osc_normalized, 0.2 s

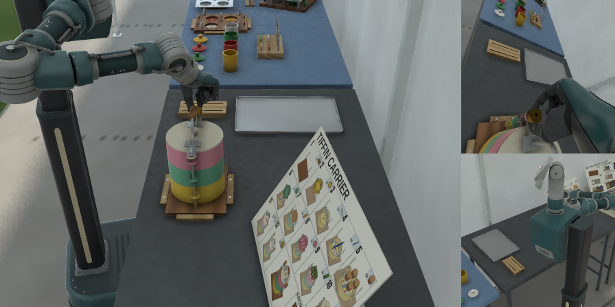R 287 -325 200, -1 0 -100, 69 72 -1, 10, tips 9 29 124, 20 64 125, 6 44 73, -9 40 65, -21 40 59. Base. Camera 125 -1462 867, 17 80 -58, 97 -22 -1

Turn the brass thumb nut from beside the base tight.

[0.002, -0.002, -0.001, 0.000, 0.000, 0.000, 1.00, 0.012, -0.002, -0.001, -0.013, 0.001, 0.001, 0.000, 0.000, 0.000, 0.000, 0.000, 0.000, 0.000, 0.000, 0.000, 0.000, 0.000, 0.000]
